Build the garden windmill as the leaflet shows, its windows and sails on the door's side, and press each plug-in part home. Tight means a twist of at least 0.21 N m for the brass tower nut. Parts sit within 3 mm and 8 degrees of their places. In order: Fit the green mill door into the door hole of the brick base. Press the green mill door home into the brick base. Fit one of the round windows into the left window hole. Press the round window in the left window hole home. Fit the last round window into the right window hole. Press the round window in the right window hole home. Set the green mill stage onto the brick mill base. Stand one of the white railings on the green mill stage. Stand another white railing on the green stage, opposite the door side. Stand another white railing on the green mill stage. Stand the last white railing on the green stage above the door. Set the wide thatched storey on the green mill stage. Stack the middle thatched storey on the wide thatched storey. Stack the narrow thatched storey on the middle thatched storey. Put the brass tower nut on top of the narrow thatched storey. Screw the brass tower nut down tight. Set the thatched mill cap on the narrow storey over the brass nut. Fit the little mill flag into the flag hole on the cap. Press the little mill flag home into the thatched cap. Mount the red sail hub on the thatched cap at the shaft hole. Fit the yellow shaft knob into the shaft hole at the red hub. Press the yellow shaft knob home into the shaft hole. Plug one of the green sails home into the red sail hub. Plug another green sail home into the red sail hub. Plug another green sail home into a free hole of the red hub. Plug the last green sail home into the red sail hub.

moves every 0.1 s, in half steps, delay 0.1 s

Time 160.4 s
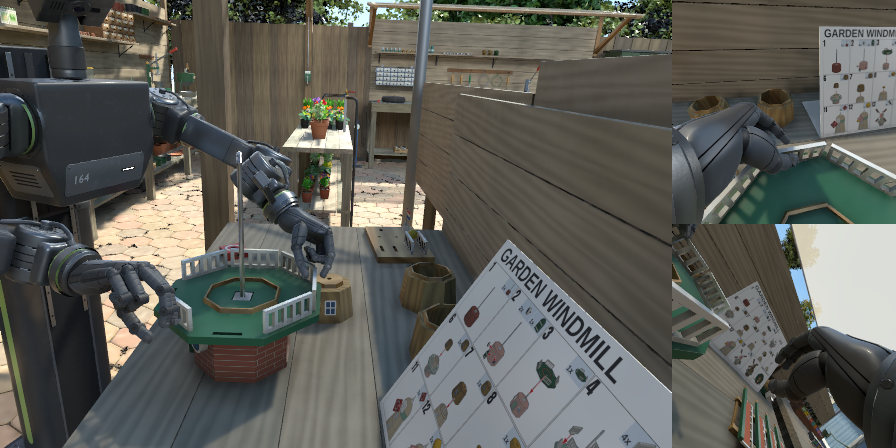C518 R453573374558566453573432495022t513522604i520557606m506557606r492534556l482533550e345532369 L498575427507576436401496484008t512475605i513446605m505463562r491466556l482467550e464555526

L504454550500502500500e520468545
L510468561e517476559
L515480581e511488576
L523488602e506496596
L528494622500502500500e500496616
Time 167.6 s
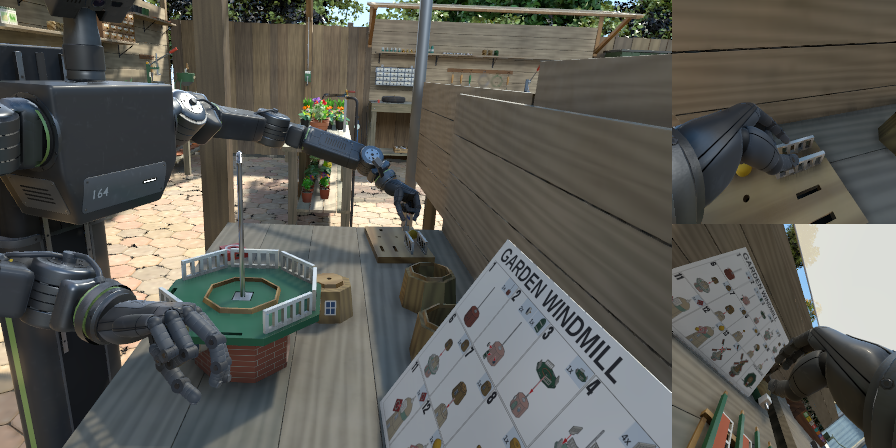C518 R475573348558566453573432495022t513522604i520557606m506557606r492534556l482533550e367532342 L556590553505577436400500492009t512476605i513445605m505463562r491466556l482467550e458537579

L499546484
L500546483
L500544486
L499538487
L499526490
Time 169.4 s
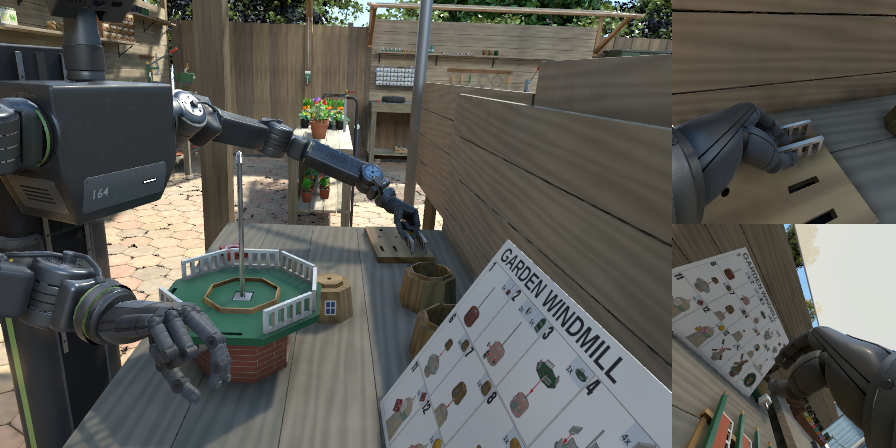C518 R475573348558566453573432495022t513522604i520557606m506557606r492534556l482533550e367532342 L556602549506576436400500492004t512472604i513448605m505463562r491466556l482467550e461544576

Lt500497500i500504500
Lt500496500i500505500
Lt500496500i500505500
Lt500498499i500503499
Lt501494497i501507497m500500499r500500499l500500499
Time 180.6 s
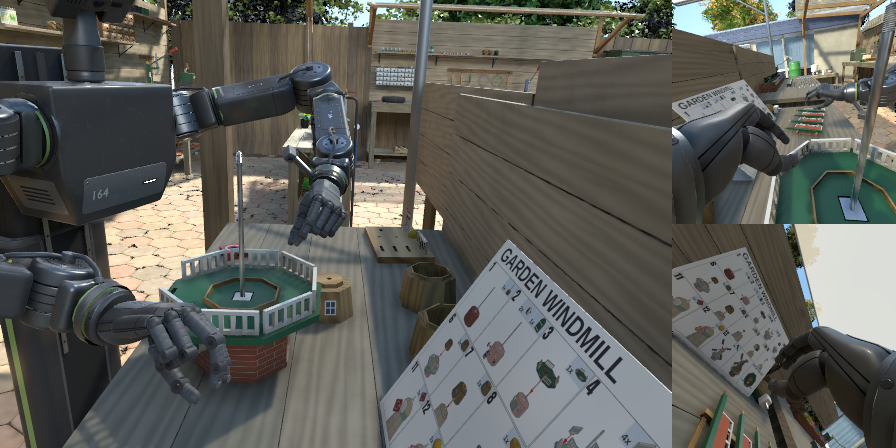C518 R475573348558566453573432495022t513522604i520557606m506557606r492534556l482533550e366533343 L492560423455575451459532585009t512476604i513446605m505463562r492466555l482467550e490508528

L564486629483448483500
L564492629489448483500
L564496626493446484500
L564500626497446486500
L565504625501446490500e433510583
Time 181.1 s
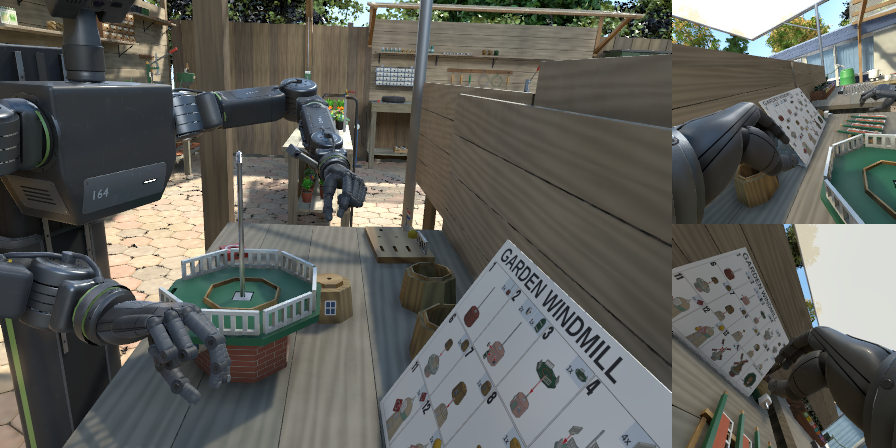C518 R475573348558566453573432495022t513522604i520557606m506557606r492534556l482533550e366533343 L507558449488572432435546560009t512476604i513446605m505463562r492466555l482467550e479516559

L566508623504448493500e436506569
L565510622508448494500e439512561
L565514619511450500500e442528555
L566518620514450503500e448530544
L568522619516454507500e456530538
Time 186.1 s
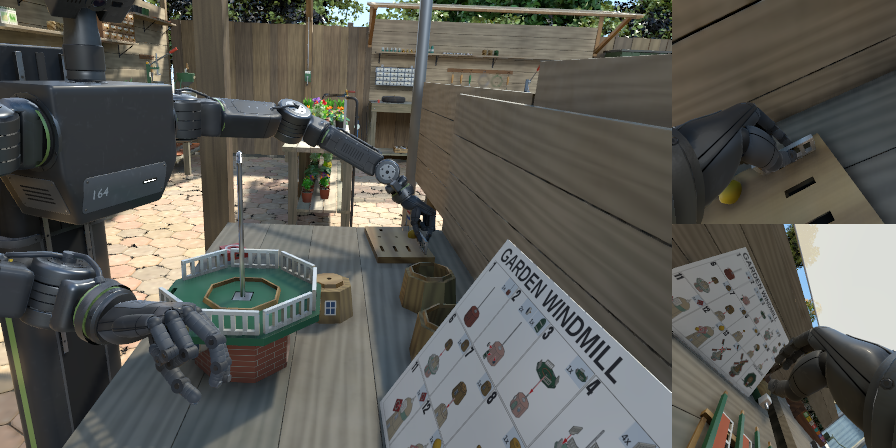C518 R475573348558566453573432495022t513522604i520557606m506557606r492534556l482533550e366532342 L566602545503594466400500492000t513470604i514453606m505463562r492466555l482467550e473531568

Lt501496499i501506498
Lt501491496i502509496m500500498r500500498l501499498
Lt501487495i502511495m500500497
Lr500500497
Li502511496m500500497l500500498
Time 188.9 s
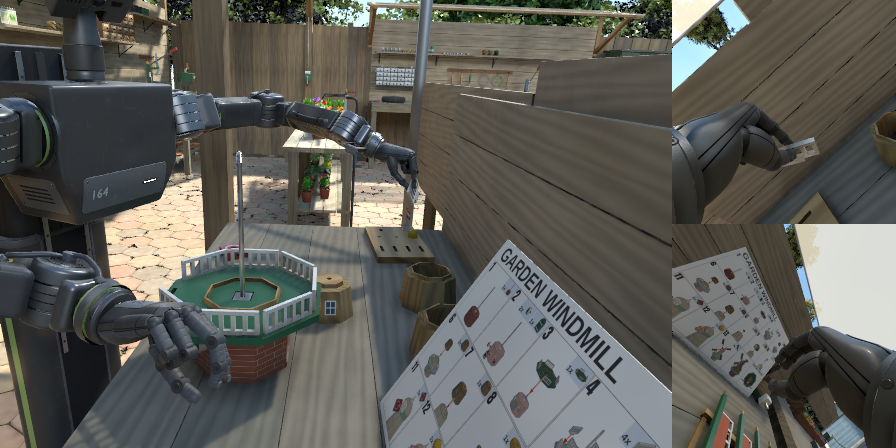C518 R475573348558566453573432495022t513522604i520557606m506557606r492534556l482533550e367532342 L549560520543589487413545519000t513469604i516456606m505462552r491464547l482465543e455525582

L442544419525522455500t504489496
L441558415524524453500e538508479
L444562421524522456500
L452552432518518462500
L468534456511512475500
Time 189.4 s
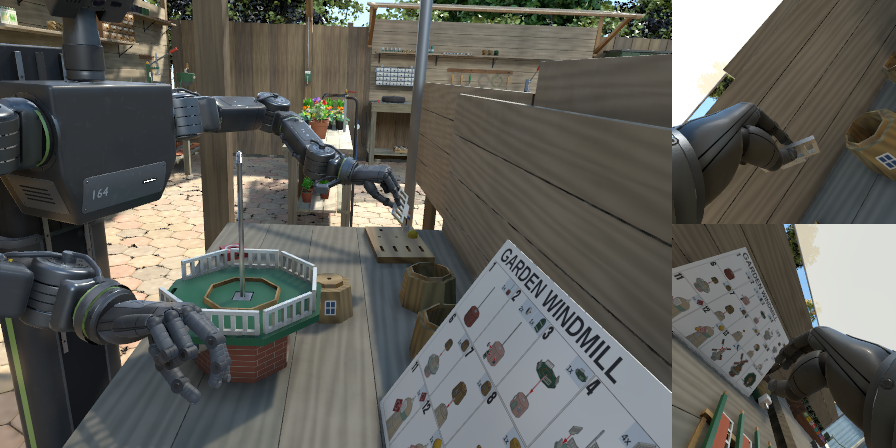C518 R475573348558566453573432495022t513522604i520557606m506557606r492534556l482533550e367532342 L539569504568573494435564540000t514469604i516456606m505462552r491464547l482465543e460527580

hold
hold
hold
hold
hold
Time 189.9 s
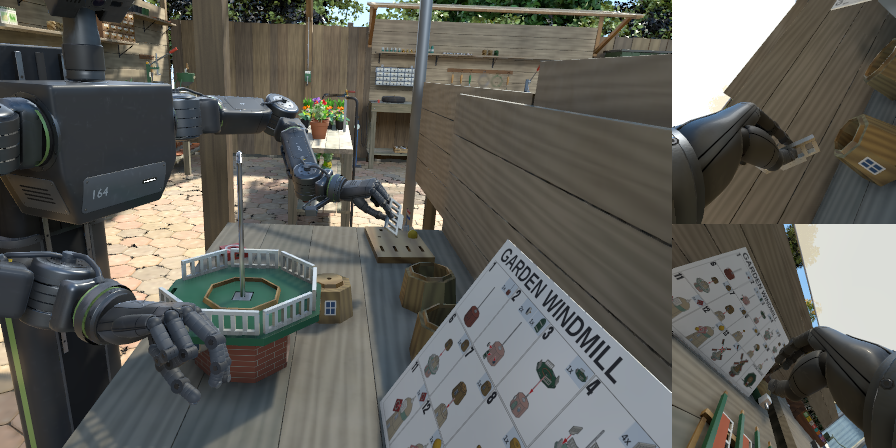C518 R475573348558566453573432495022t513522604i520557606m506557606r492534556l482533550e367532342 L535573498575566494444569547000t515469604i516456606m505462552r491464547l482465543e464529577

hold
hold
L499500501
hold
hold
L499498501
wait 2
B498498502
B493493507
B486484514
B478475522
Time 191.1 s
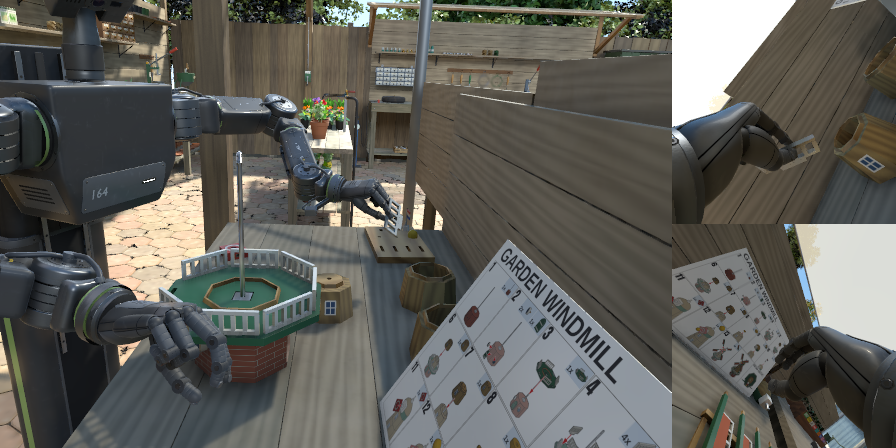C518 R475573349558566453573432495022t513522604i520557606m506557606r492534556l482533550e366532342 L534573499575566494444568546000t515469604i516456606m505462552r491464547l482465543e461529577

L492494497 B471467529
B466461534
B462455539
B458451542
B456449545
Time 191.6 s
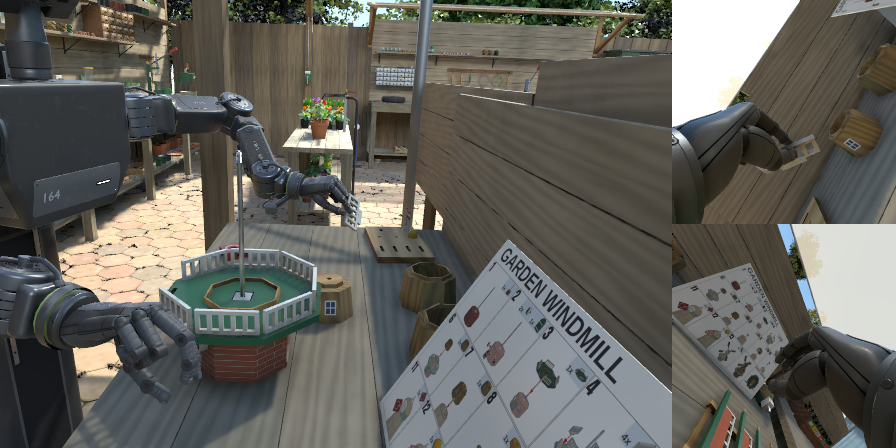C518 R466573348563566460573432503022t513522604i520557606m506557606r492534556l482533550e360532330 L509573505575566502439569540000t515469604i516456606m505462552r491464547l482465543e429529574

B456448545
B457448545
B458451543
B461455540
B466460535
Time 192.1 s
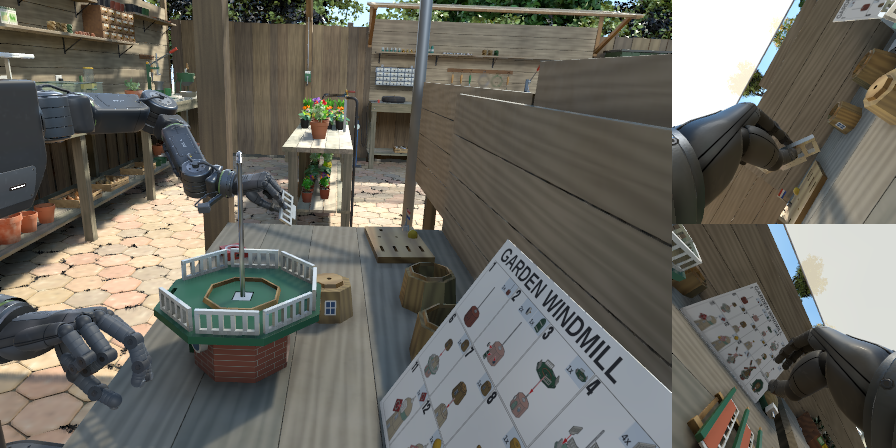C518 R455573346569566471572432515022t513522604i520557606m506557606r492534556l482533550e353532311 L471573507574565515433569529000t515469604i516456606m505462552r491464547l482465543e381529563

B471466530
B477474523
B484482516
B492491508
hold
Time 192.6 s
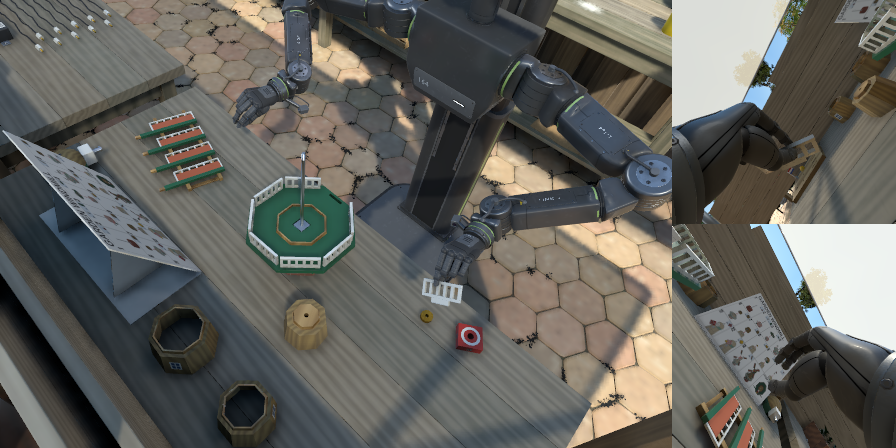C554 R455703473434566464467432435022t513522604i520557606m506557606r492534556l482533550e491662575 L571702360465565433564569534000t515469604i516456606m505462552r491464547l482465543e670659396

hold
hold
hold
hold
hold
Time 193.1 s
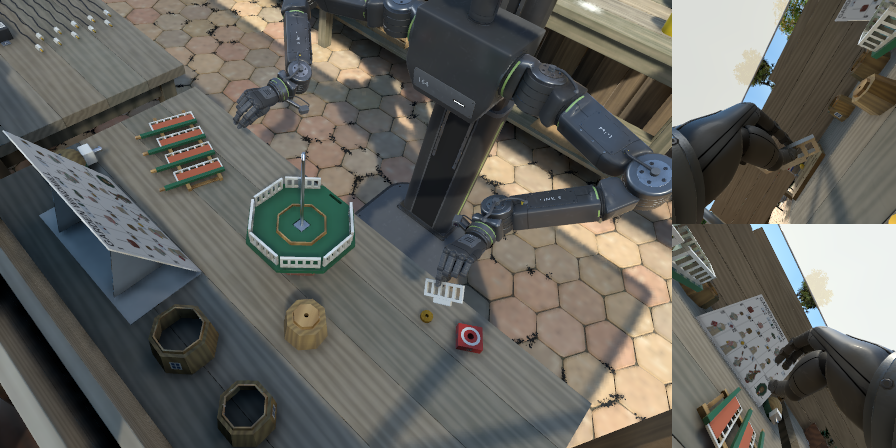C554 R455703473434566464467432434022t513522604i520557606m506557606r492534556l482533550e491662575 L572703360466566433564569534000t515469604i516456606m505462552r491464547l482465543e671659397

hold
L498498504502500500500
L484488520508500500500
L465474542518500498500
L445460563528498498500
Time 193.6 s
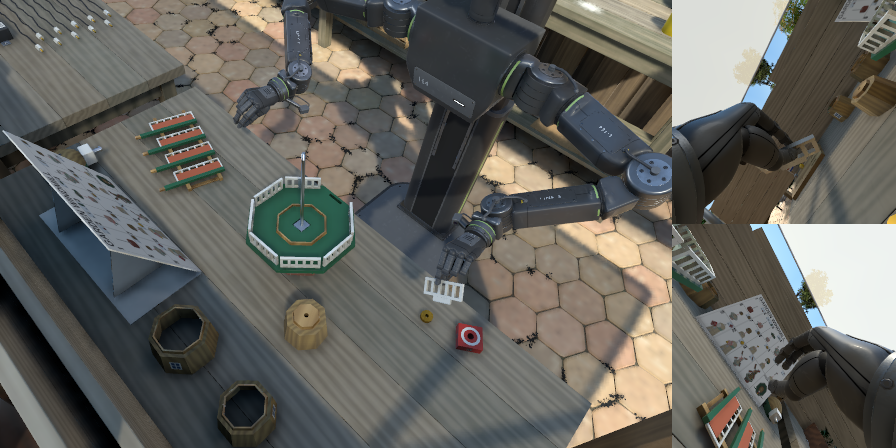C554 R455703473434566464467432435022t513522604i520557606m506557606r492534556l482533550e491662575 L571703361466567434564568535000t515469604i516456606m505462552r491464547l482465543e671658397

L431452579536498496500
L423450589542500497500e422456467
L419450593544500497500
L417454595544500497500
L417460597544500495500e390448479
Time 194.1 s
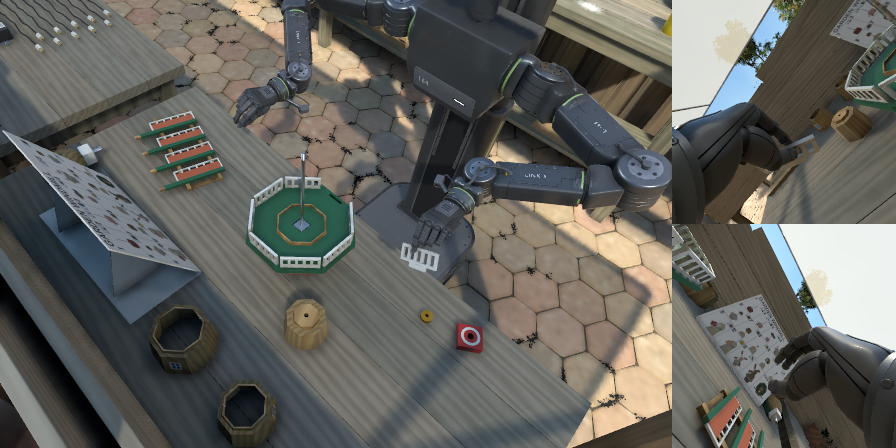C554 R455703473434566464467432435022t513522604i520557606m506557606r492534556l482533550e491662575 L557694377467582452565556551000t515469604i516456606m505462552r491464547l482465543e658652391

L417470597544500495500e384452487
L415478597546498495500e388458491
L415490597546498497500e384470499
L415500597546498497500e388480503
L415510597546500497500e390492509
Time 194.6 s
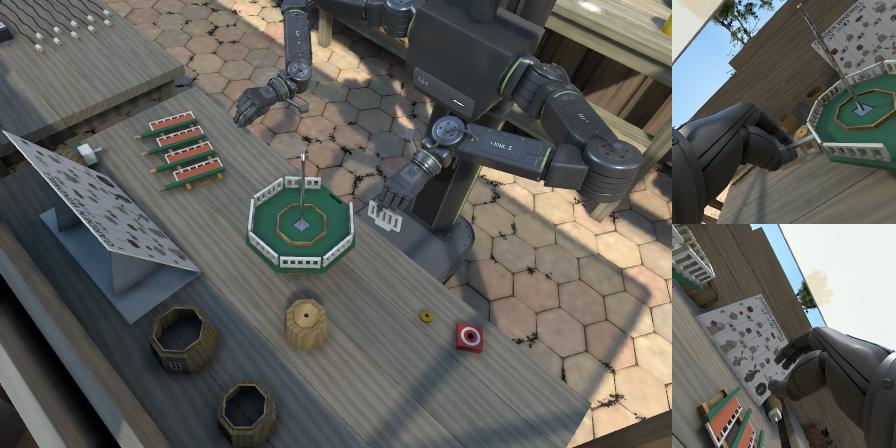C554 R455703473434566464467432435022t513522604i520557606m506557606r492534556l482533550e491662575 L539689398471594480566534567000t515469604i516456606m505462552r491464547l482465543e635643388

L417516595546500497500e394506513
L421520591544500497500e404512515
L427520583540498498500e414516517
L443518565532498498500
L461518546522500500500
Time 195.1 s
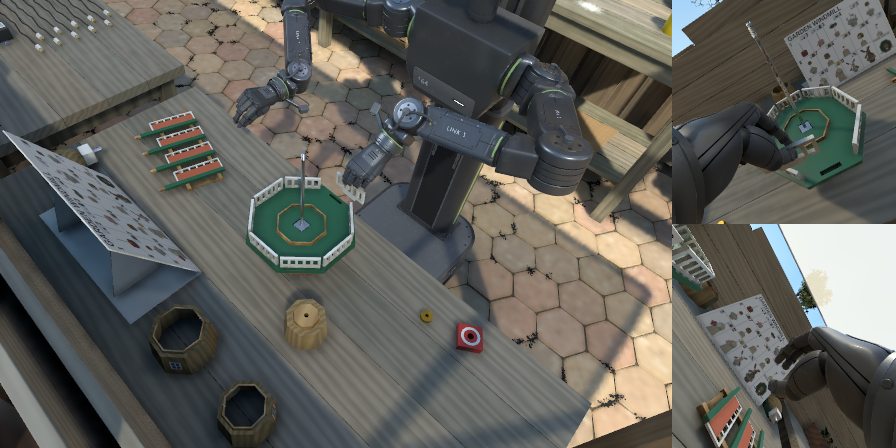C554 R455703473434566464467432435022t513522604i520557606m506557606r492534556l482533550e491662575 L521692418474596511566509575000t515469604i516456606m505462552r491464547l482465543e613643390

L480522528514500500500
L490528516
L498542506
L500552502
L502540500
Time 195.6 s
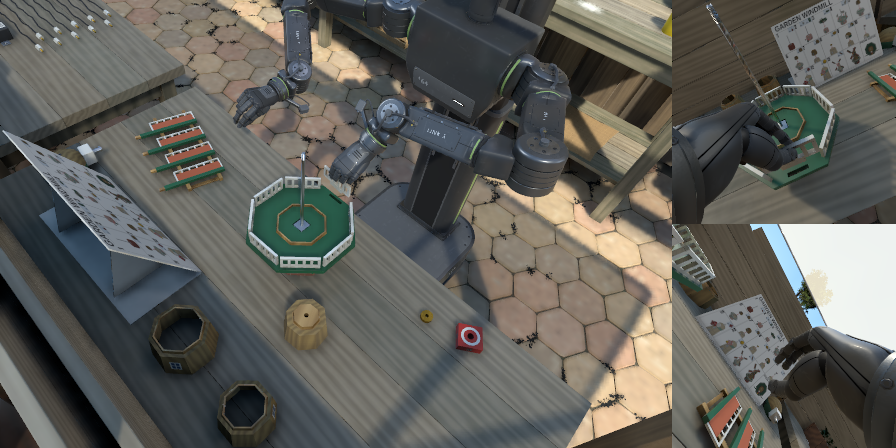C554 R455703473434566464467432435022t513522604i520557606m506557606r492534556l482533550e491662575 L516698425475594521566501575000t515469604i516456606m505462552r491464547l482465543e606647392

hold
L504506500
hold
hold
hold
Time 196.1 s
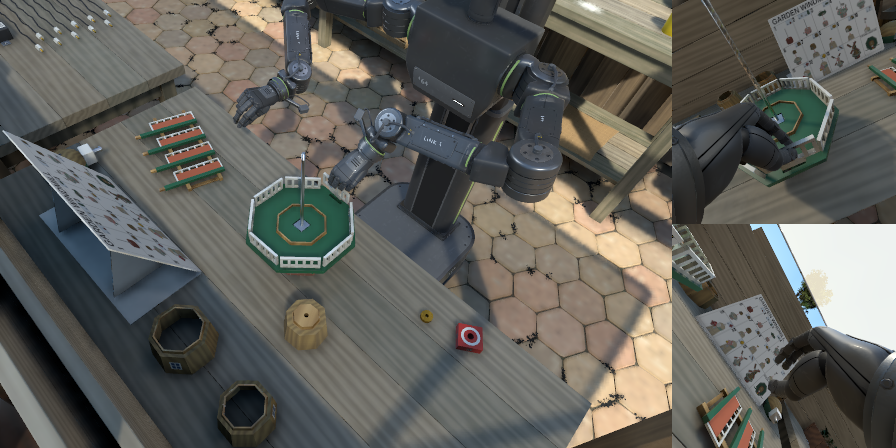C554 R455703473434566464467432435022t513522604i520557606m506557606r492534556l482533550e491662575 L516703425474594521566501575000t515469604i516456606m505462552r491464547l482465543e605651392

L504502500496496502500
L504502502490494504500e490496504
L506504504486492506500e484486508
L506502502486490506500
hold
L504498500494496502500
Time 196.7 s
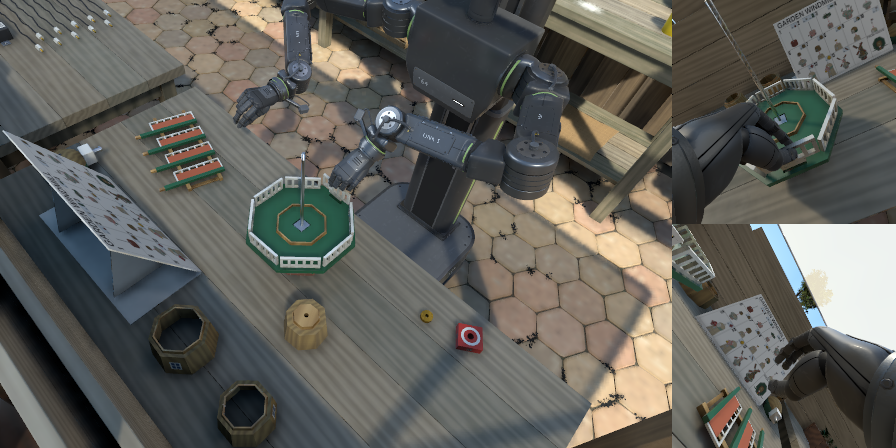C554 R455703473434566464467432435022t513522604i520557606m506557606r492534556l482533550e491662575 L516704425471595514562507578000t515469604i516456606m505462552r491464547l482465543e603649393

hold
hold
hold
L504502500
L504506500
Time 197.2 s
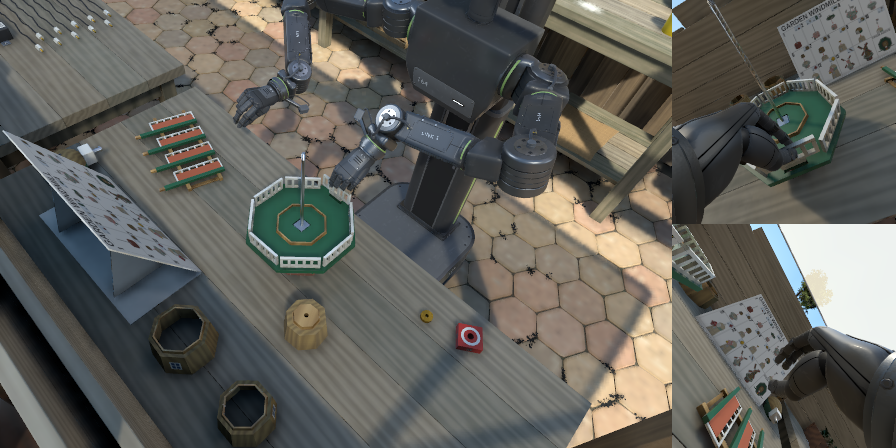C554 R455703473434566464467432435022t513522604i520557606m506557606r492534556l482533550e491662575 L516704425470595511561510579000t515469604i516456606m505462552r491464547l482465543e603649393

hold
L502506500
L502508500
L502510502
hold
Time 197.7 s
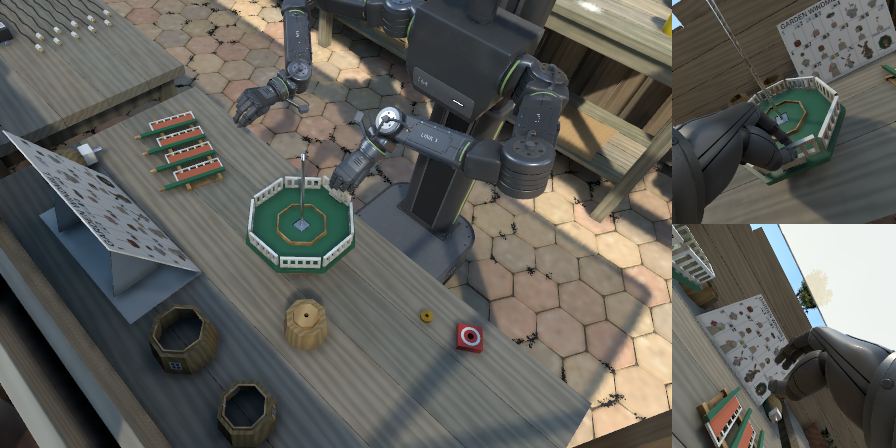C554 R455703473434566464467432435022t513522604i520557606m506557606r492534556l482533550e491662575 L516705425470595511561510579000t515469604i516456606m505462552r491464547l482465543e602650393

L502504500
hold
hold
hold
L504506500
L504512500t502492497i500510496
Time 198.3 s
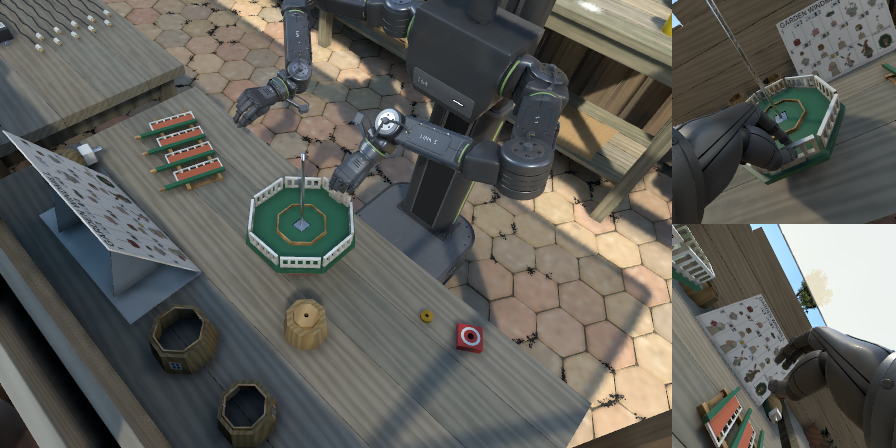C554 R455703473434566464467432435022t513522604i520557606m506557606r492534556l482533550e491662575 L516706425470595511561510579000t515469604i516456606m505462552r491464547l482465543e602651393

L504512500t501497499i500503499
Lt500501500i500499500
Lt500501500
Lt500502500i500498500
Lt500502500i500498500
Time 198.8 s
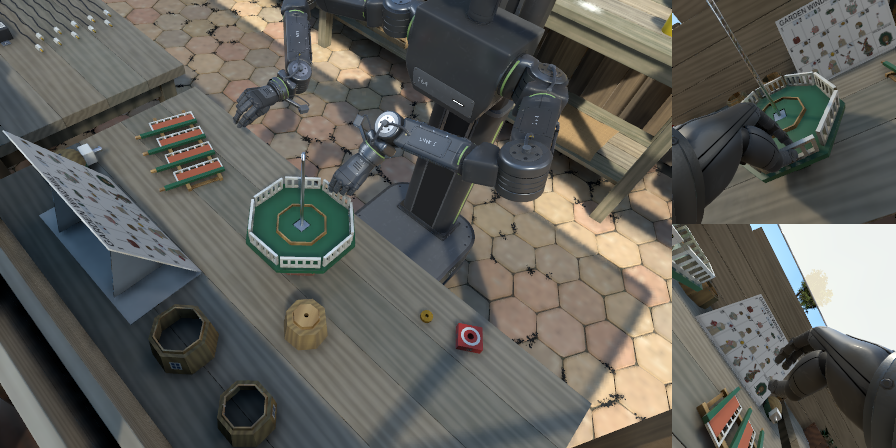C554 R455703473434566464467432435022t513522604i520557606m506557606r492534556l482533550e491662575 L516708425470595511561510579000t514471604i515454606m505462552r491464547l482465543e602652393

Lt500505500i500493500m500500502r500501501l500501501
Lt499504500i498493499m500501505r500501504l500500502
Lt499502500r500501503l500502504
Li498498500m500500505r500501505l500501502
Lm500500504r500501504l501501504
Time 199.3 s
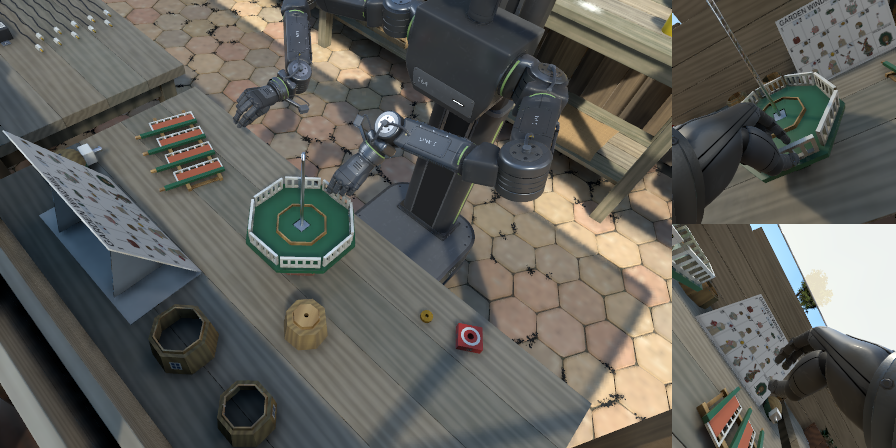C554 R455703473434566464467432435022t513522604i520557606m506557606r492534556l482533550e491662575 L516708425470595511561510579008t514475604i514447605m505463557r491465550l482466546e602652393

Lm500501504r500501504l501501503
Lt499500500m500501503r500500502l501501503
Lm500500502r500500501
Lr500500501l500500501
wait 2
Rt500499500i500501500
Rt500493502i500509502m500505501r500499504l501499501
Rt500481502i499520502m499516502r500500519l501497511
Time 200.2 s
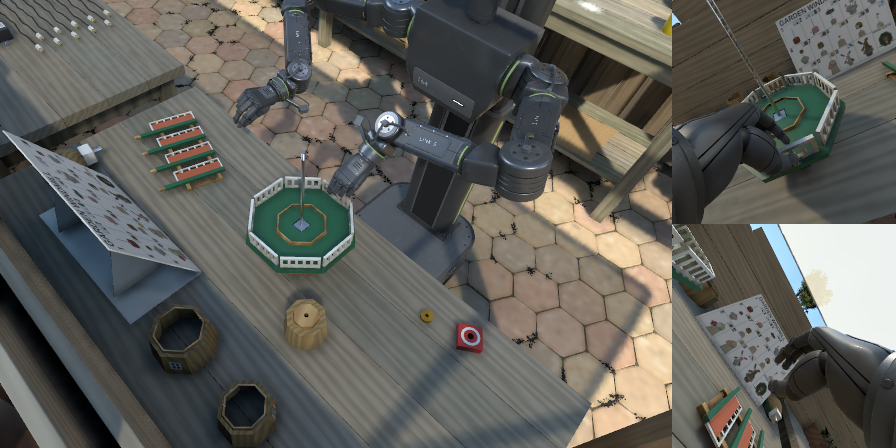C554 R455703473434566464467432435023t513521604i520558606m506557606r492534556l482533550e491662575 L516708425470595511561510579008t513475604i513446606m505463562r492466556l482467550e602652393

Rt500473499i498527498m498522501r498520541l499508532
Rt500476497i497522496m498523499r497547542l494535539
Rm499519498r497549526l493553525
Rr500534506
Rt500497499r501518498l499523495
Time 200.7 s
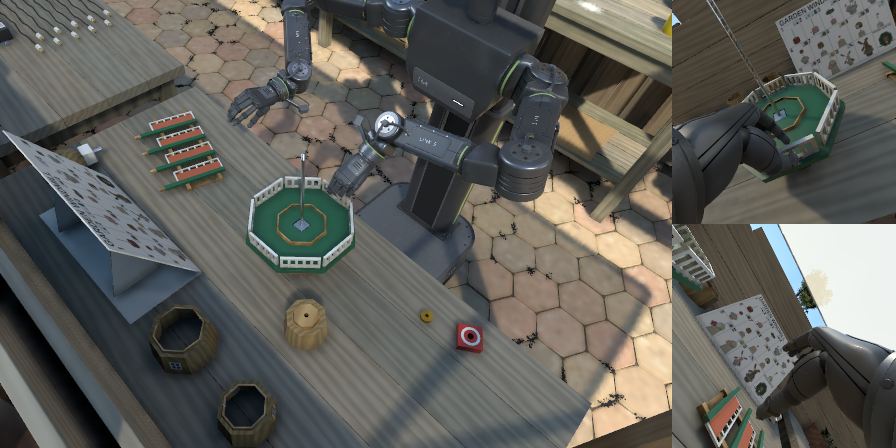C554 R455703473434566464467432435080t513491604i517585606m504587606r489577604l476572592e491662575 L516708425470595511561510579008t513475604i513446606m505463562r492466556l482467550e602652393

Rl500509496
Rl500506497
Rr500502500
hold
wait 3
R494496506492510492500 L506476498e504476500
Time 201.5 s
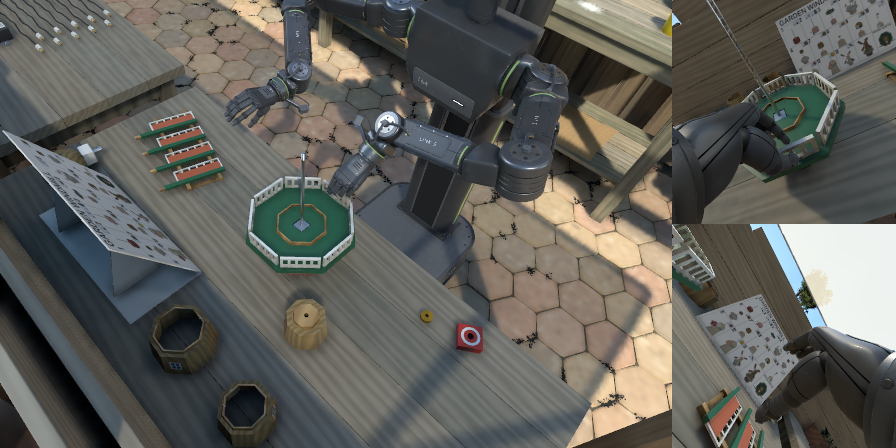C554 R455703473434566464467432435080t513489603i517585605m504590606r490590602l476588586e491662575 L516708425470595511561510579008t513475604i513446606m505463562r492466556l482467550e602652393

R484494514484520482500 L510454496498500500500e510452500
R474492520474530470500 L518442490496500500500e516434502
R468492526470536464500 L524448484494500500500e522444500
R464490528466542460500 L530462474490500500500e532460494
R462492528466544460500 L538476462484502500500e540476490
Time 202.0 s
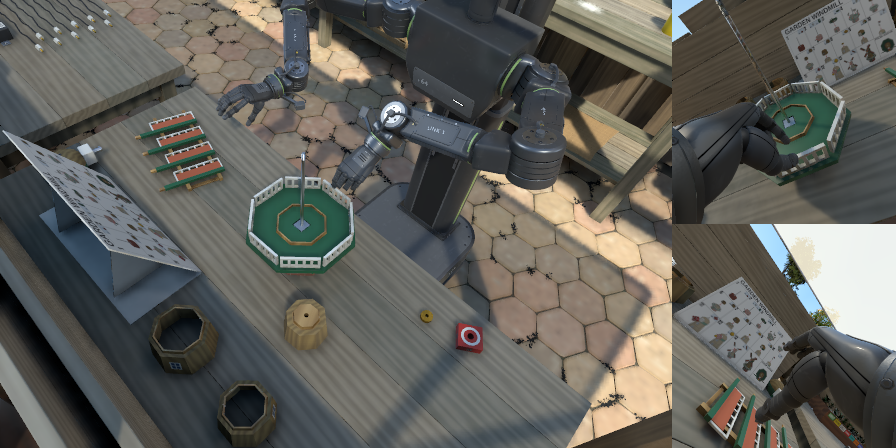C554 R451702477440572465446431452080t513489603i517586605m504590606r490590602l476588586e491662575 L519700423470595509561512578008t513475604i513446606m505463562r492466556l482467550e605643393

R462492528466544460500 L555490443476502500500e556488485
R462492528466544460500 L569500425468504500500e572496481
R464490528467542458500 L583506411462504502500e586504481
R464490528465542458500 L589508403458504501500e602508479
R462490530466544460500 L593508399456504501500
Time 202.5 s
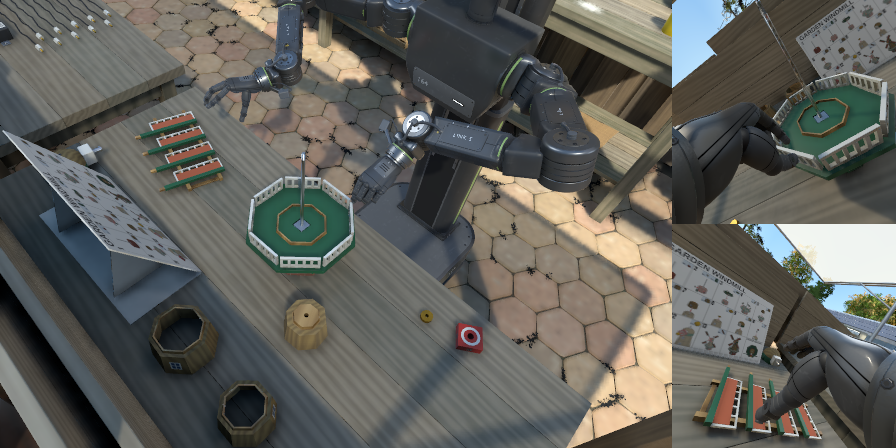C554 R442701482452580463417445490080t513489603i517586605m504590606r490590602l476588586e490661575 L531698408470595490563528573008t513475604i513446606m505463562r492466556l482467550e617640390

R462492530466544460500 L593510399454502501500
R462492530466544460500 L593510399454502501500
R462492528466542460500 L591512399456502501500e622548504
R468492526470538464500 L591512399456504499500e630560514
R474492522474530470500 L593512399456504499500e628564526
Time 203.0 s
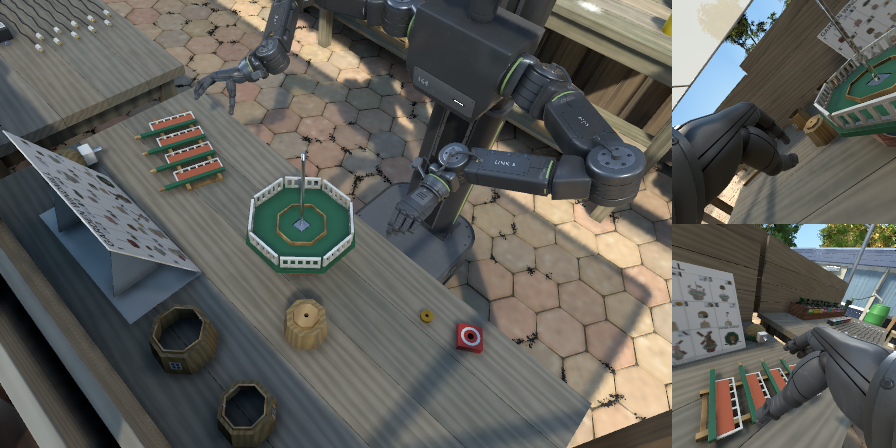C554 R434700488464582455407475528080t513489603i517586605m504590606r490590602l476588586e490660574 L550700386468586461564550559008t512475604i513446606m505463562r492466556l482467550e642646388

R484496514484520482500 L595512397454504501500e624558534
R492496508 L593512399456502501500e609546541
L583510411460502502500
L567510429468502500500
R502498500500500500500 L543504455478502500500
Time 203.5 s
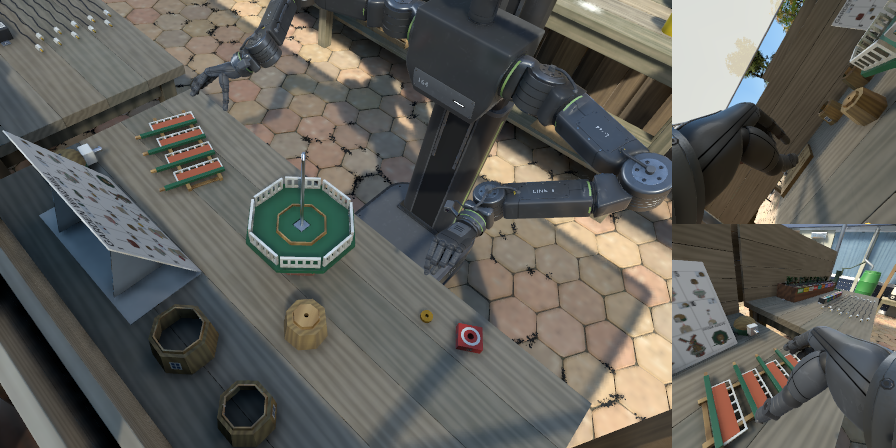C554 R431700490468581452409488540080t513489603i517586605m504590606r490590602l476588586e490660574 L568702365466571438565565539008t512475604i513446606m505463562r492466556l482467550e667657394

hold
hold
hold
hold
hold
B501500501
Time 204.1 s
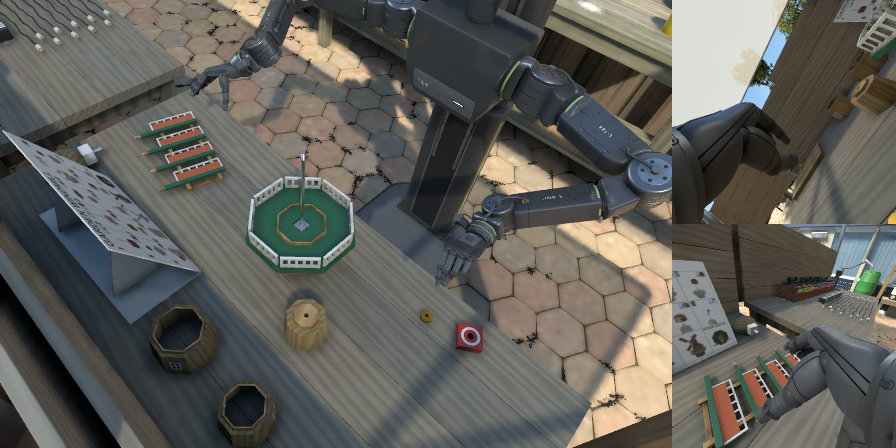C554 R431700490468581452409488540080t513489603i517587605m504590606r490590602l476588586e490660574 L572703360466566433565568534008t512475604i513446606m505463562r492466556l482467550e672659397

B507502507
B517506519
B529510533
R500502492 L500506492 B540514545
B548518554
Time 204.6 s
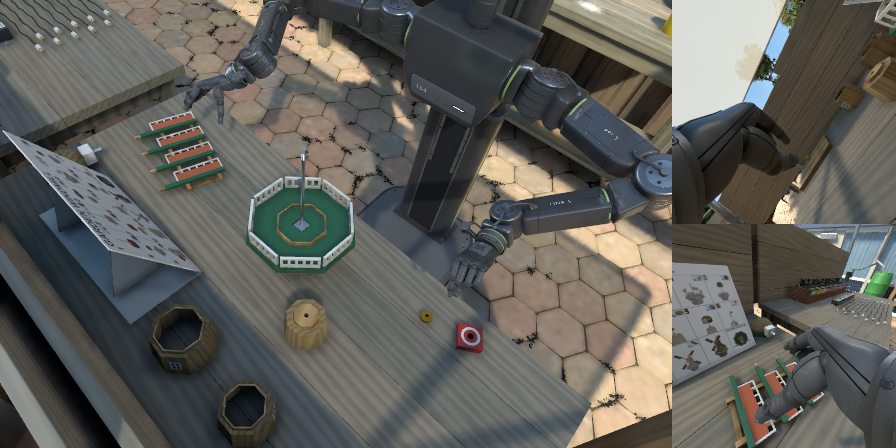C554 R430699471471581449407488534080t513489603i517587605m504590606r490590602l476588586e484660561 L579702351471566431563568538008t512475604i513446606m505463562r492466556l482467550e674659394

B553520560
B555521563
B553520561
B548518556
B541515547
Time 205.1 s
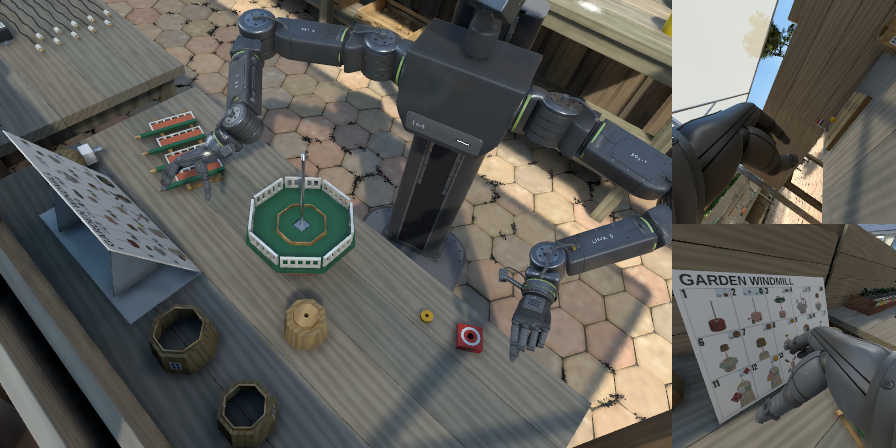C554 R433700404483582445402488513080t513489603i517587605m504590606r490590602l476588586e466660507 L604703319487566426553568551008t512475604i513446606m505463562r492466556l482467550e688659384

B532511536
B520507522
B508503509
hold
hold
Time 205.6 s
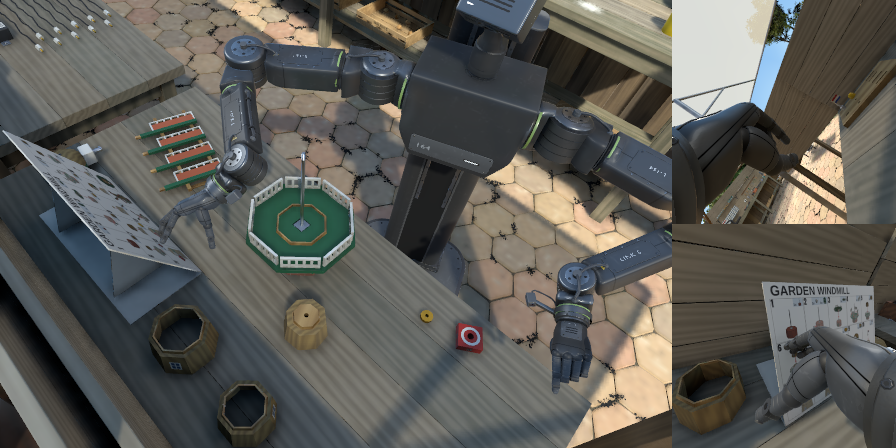C554 R439700377488582443401488504080t513489603i517587605m504590606r490590602l476588586e462660477 L618703308493566425548568556008t512475604i513446606m505463562r492466556l482467550e697659381

hold
hold
hold
hold
hold
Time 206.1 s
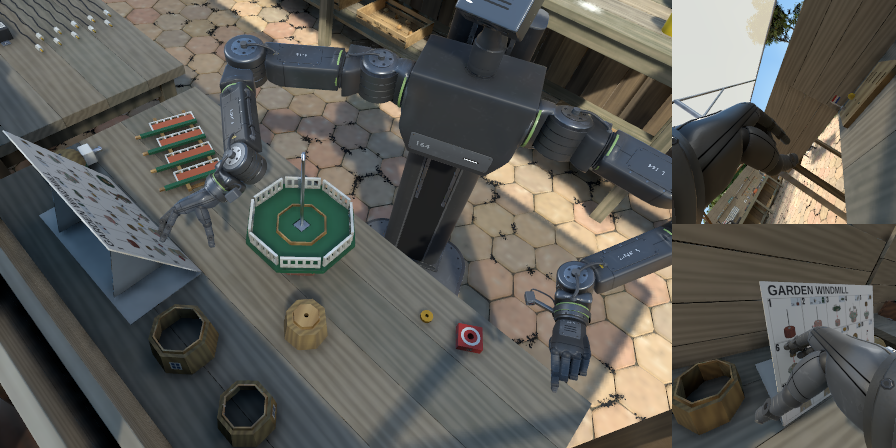C554 R439700377488581443401488504080t513489603i517587605m504590606r490590602l476588586e462660477 L617703309493566425548568556008t512475604i513446606m505463562r492466556l482467550e696659380

hold
hold
hold
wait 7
R498484480498496506500t500511502i500495501m500494500r500494500l501496502
R495468456496494510500t500516502i500489501m500489500r500489500l501492504
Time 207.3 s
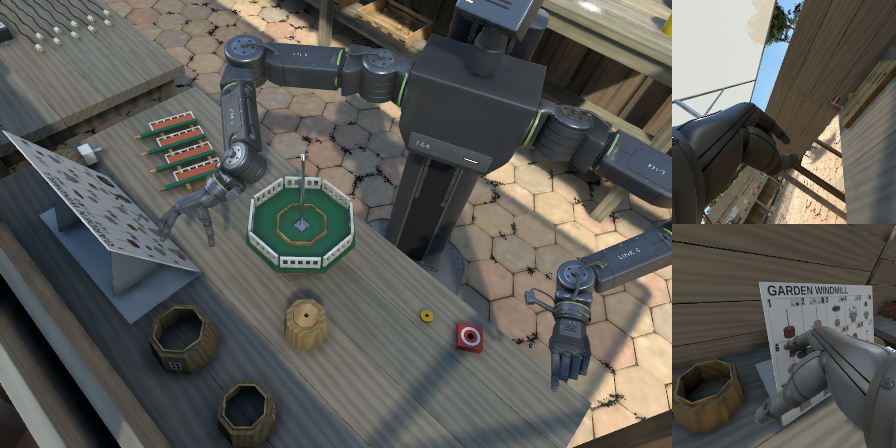C554 R439700377488581443401488504080t513490603i517587605m504590606r490590602l476588586e462660477 L617703309493566425548568556008t512475604i513446606m505463562r492466556l482467550e696659380

R491450426492490516500t500516501i500490500m500489500r500489500l501492504
R487442408490488520500t500511500m500489500r500489500l500494503
R487440398490488520500t500510500i500493499m500489500r500489500l500492503
R485446400490490518500t500512500i500490500m500488500r500489500l500489502
R485458408490492514500t500506500i500489500m500488500r500489500l500489501e507498418
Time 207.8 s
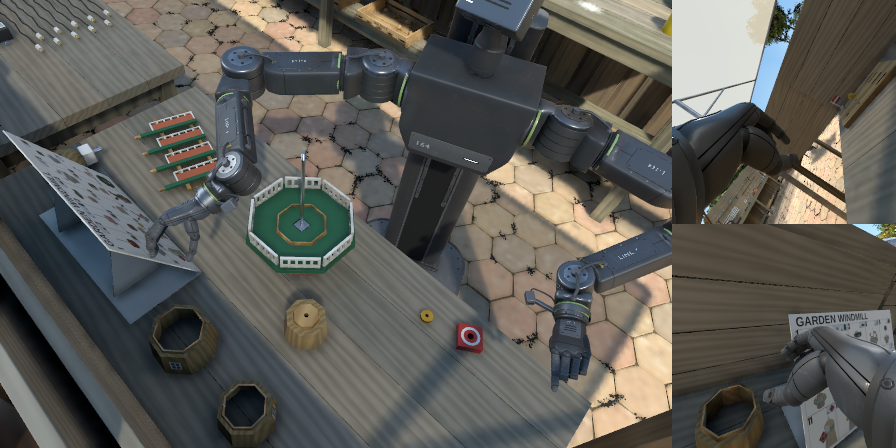C554 R436690360484577438403477497049t513510605i517573605m504572606r490572602l477576591e461660466 L617703309493566425548568556008t512475604i513446606m505463562r492466556l482467550e696659380

R483474422492496510500t500504500i500489500m500489500r500489500l500489500e509496428
R481490436494500504500t500503500i500495500m499494500r500495500l500492500
R479506448i500495500m499496500r500496500l500496500
R478520460498504496500t500504500l500498500
R476536470500504494500t500504499i500496499m500498499
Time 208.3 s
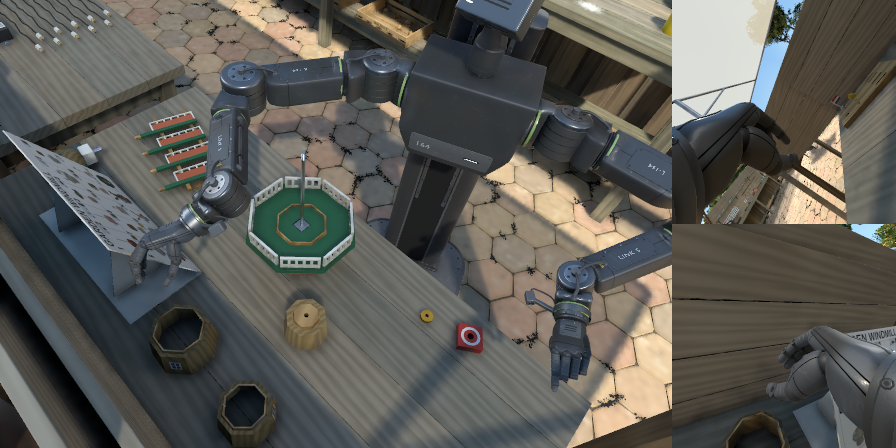C554 R432686345481573435404473496029t513518605i517560606m503559606r490561602l477562592e463660452 L617703309493566425548568556008t512475604i513446606m505463562r492466556l482467550e696659380

R474554480502506490500t500502500i500499500m500500499
R474572488506508488500l500499500
R476590498510510486500
R480602506512510484500e512524468
R484598510510510484500
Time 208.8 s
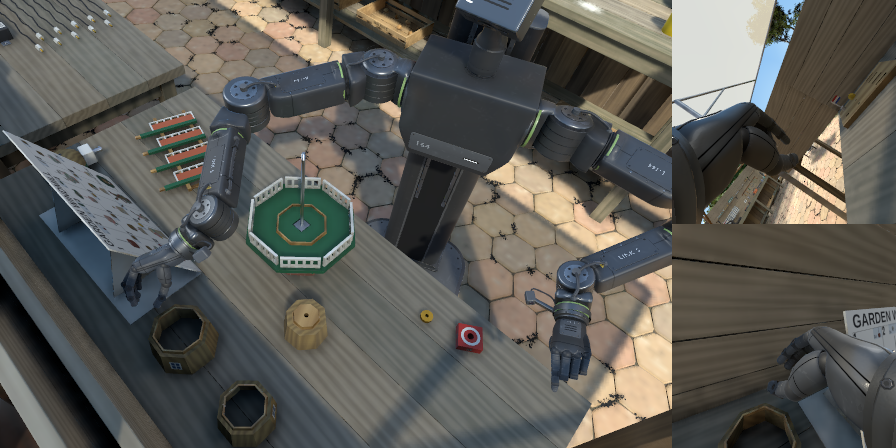C554 R427700341484577438402480500026t513520605i517559606m503559605r490559602l477561592e465664444 L617703309493566425548568556008t512475604i513446606m505463562r492466556l482467550e696659380

R490582510508508486500
R494552510506504490500
hold
hold
hold
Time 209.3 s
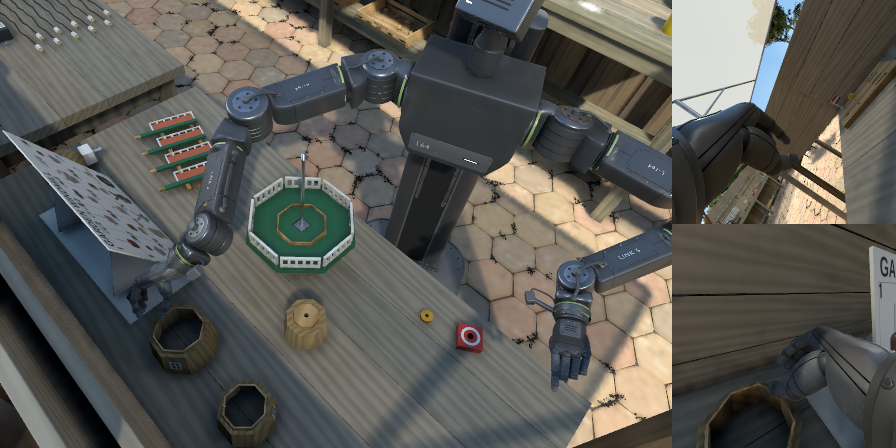C554 R425714343489581443401488503026t513520605i517559606m503559605r490559602l477561592e467668441 L617703309493566425548568556008t512475604i513446606m505463562r492466556l482467550e696659381

R500498502
hold
R500508498
R500528494
R498544490
R498552488500502502500
R498550486
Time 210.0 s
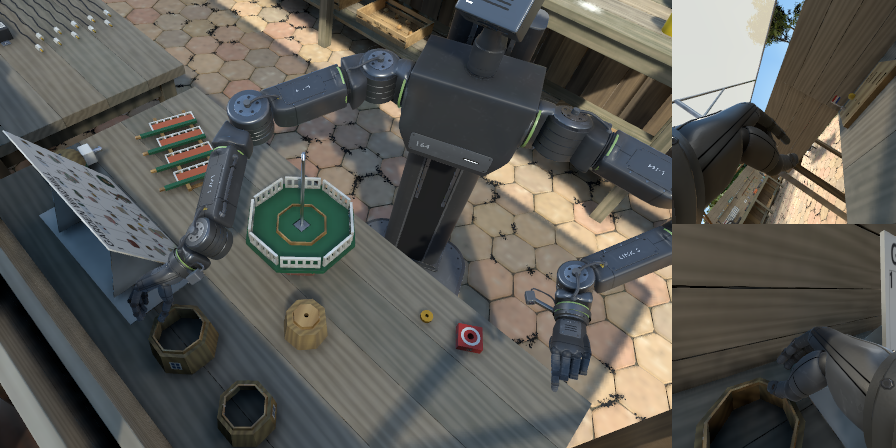C554 R424718342489581443401488503026t513520605i517559606m503559605r490559602l477561592e468670439 L617703309493566425548568556008t512475604i513446606m505463562r492466556l482467550e696659381

R498548488
R500536492500500500500
R500522496
hold
hold
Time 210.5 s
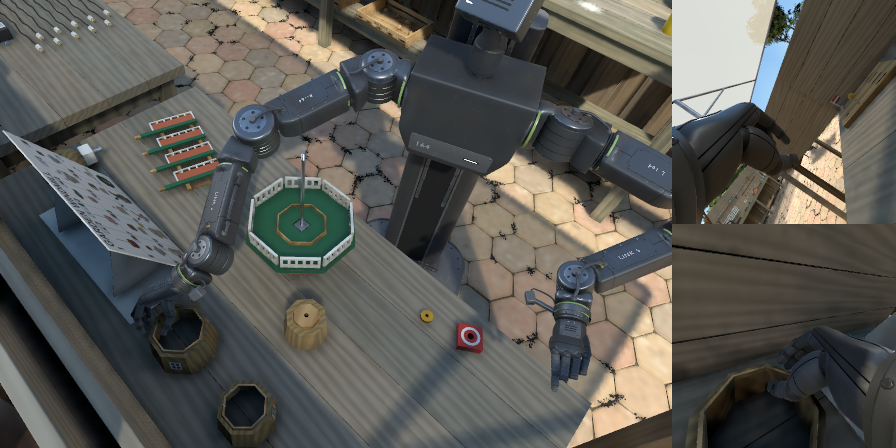C554 R424727339488581443401488504026t513520605i517559606m503559605r490559602l477561592e471674434 L617703309493566425548568556008t512475604i513446606m505463562r492466556l482467550e696659381

R502498502
hold
Rt500504500i500496500m500498501r500497500l500497500
Rt500506500i500494500m500496501r500494500l500495500
Rt500506500i500494500m500495501
Rt500506500i500494500m500494500r500494500l500494500
Rt500506500i500494500m500494500r500494500l500494500
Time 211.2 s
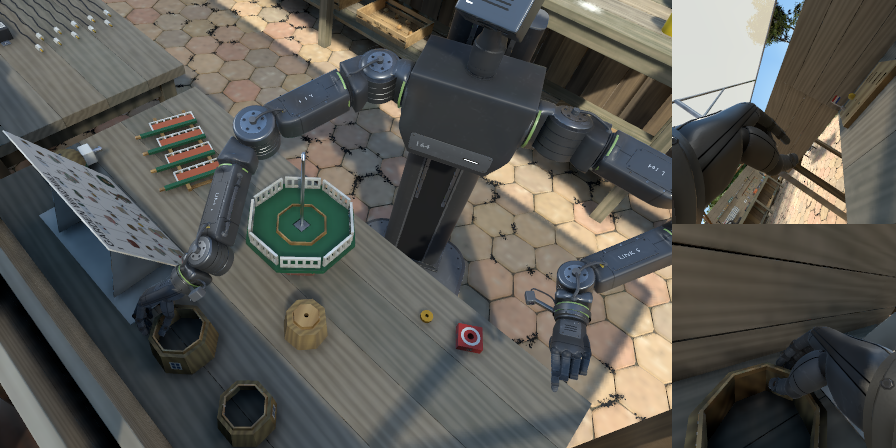C554 R424727339488581443401488504017t513525605i517553606m503556606r490555602l477557592e471675434 L617703309493566425548568556008t512475604i513446606m505463562r492466556l482467550e696659381

Rt500506500i500494500m500494500r500494500l500494500
Rt500500499i500495499m500494499r500494500l500494500
Rt500500499i500499499m500493499r500499499l500494500
Rt501512497i500494498m501497499r500498499l500494500
Rt503528489i500488495m501496497r500497499
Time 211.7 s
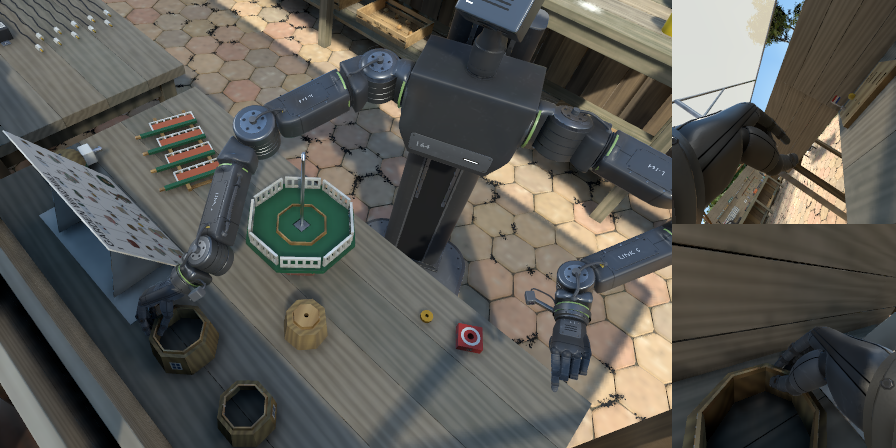C554 R424727339488581443401488504009t513526605i517548606m503548606r490548603l476547592e471675434 L617703309493566425548568556008t512475604i513446606m505463562r492466556l482467550e696659381

Rt505540479i499481491m501493495r500496498
Rt505540476i498478489m500490494r501494497
Rr501493497
Rt505538477r501494498
Rr501495498
